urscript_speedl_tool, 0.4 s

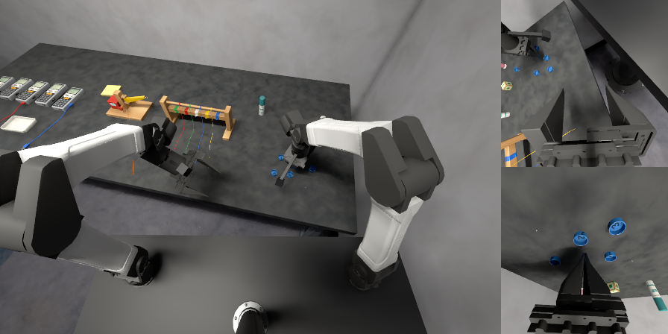R 157 652 399, 17 93 32, -80 -5 60, 0. L -116 532 270, 65 76 -9, -45 28 -85, 75. Camera 691, 0 85 52, 100 0 0

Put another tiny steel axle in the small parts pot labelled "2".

speedl(in_tool([0.019, -0.016, -0.001, -0.18, -0.39, -0.52]), a=5) # right
rq_move(255) # right
speedl(in_tool([0.000, 0.000, 0.000, 0.00, 0.00, 0.00]), a=5) # left
rq_move(0) # left
